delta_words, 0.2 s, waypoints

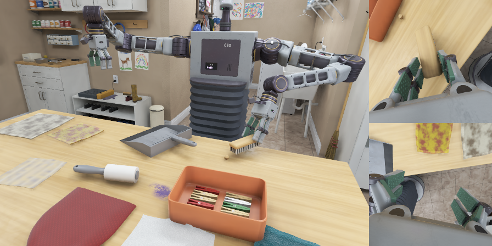R -402 179 1129, 0 100 1, -69 0 73, 112. L 279 397 833, -41 82 -40, -48 18 86, 45. Camera 464, 0 38 93, 100 -1 0

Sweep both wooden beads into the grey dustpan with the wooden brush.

R right 0 open 1 L left 2 down 12 close 9
